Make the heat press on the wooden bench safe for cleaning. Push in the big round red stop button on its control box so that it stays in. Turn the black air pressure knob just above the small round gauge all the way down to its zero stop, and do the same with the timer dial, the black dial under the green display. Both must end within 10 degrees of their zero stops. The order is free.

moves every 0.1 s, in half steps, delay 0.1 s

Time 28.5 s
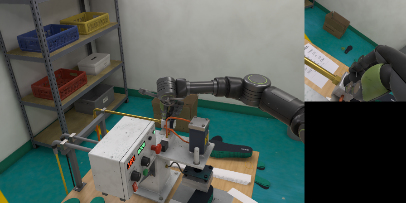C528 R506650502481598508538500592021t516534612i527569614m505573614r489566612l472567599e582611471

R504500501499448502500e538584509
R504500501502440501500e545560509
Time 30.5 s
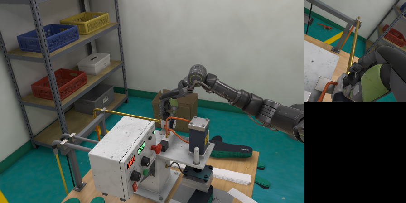C528 R507650503486598484425500566030t516528613i526571614m505577614r489571612l472571599e601638475

R499498494500578500500t501493501i499510500m501502500l500507499
R499498494500586500500t501498500i499501500m501499500l500505499
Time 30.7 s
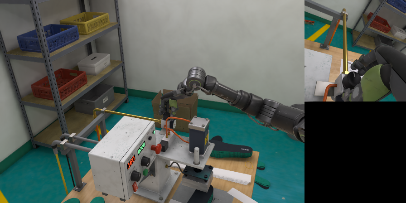C528 R507650503483598488444500583045t516520613i526581614m506581615r489579612l472577599e601638475

R499498494500590500500
R498500496500592500500t500501500
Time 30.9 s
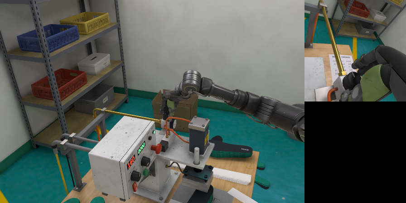C528 R506650503480598494472500596045t516520613i525582614m506581615r489581612l472580598e599635475

R498498496500590500500
R499498497500590500500
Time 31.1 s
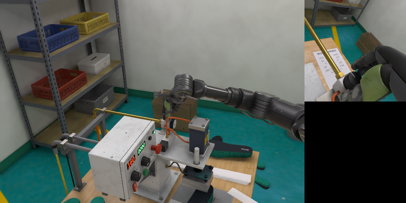C528 R506650503479598500503501600044t516520613i525580614m506580615r489581612l472580598e593629475

R499496497502584501500
R500496500502574501500t500502500i500498500m500498500r500499500l500498500
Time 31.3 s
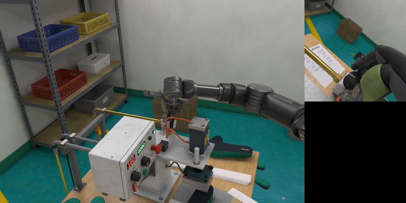C528 R506650503481598507534500594044t516520613i525580614m506580615r489581612l472581598e586621474

R501496498500558500500t500507500i500493500m500492500r500493500l500493501
R499496497500542500500t500505500i500495500m500495500r500496500l500497501
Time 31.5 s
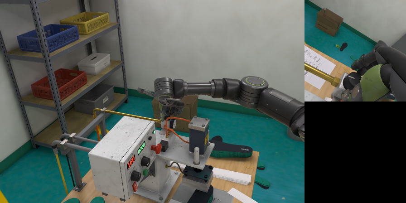C528 R506650503483598512556500583042t516521613i525579614m506579615r489580612l472579598e580612470

R499498497500524500500t500505500m500494500r500495500l500500501
Rt500504500i500497500m500494500r500494500l500499500
